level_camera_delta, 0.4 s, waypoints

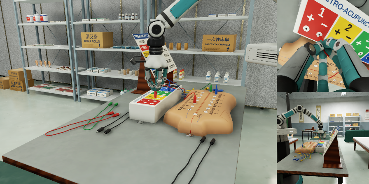R 73 253 974, 0 100 0, 80 0 60, 1, tips 0 -6 148, 11 -3 147, 5 7 148, -6 8 148, -7 -2 147. Base. Camera 395, 0 27 96, 100 1 0

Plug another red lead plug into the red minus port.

R500508496500500500499t500509495i490503494m493491494r506491494l509502495 B500499500
